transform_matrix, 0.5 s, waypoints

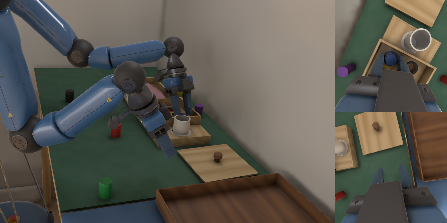R 490 -374 89, 50 1 -86, 1 -100 -1, 45. L 654 -92 54, 13 -39 -91, -95 -31 0, 40. Base. Camera 156 -1178 563, 35 85 -39, 94 -33 11
right matrix: 0.865 0.007 0.502 0.490 0.003 -1.000 0.008 -0.374 0.502 -0.005 -0.865 0.089; gripper: 0.045
left matrix: 0.287 -0.949 0.129 0.654 -0.867 -0.315 -0.385 -0.092 0.406 -0.001 -0.914 0.054; gripper: 0.040
base: 0.000 0.000 0.000

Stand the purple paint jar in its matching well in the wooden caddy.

left matrix: 0.307 -0.942 0.133 0.655 -0.861 -0.335 -0.383 -0.087 0.405 0.003 -0.914 0.089
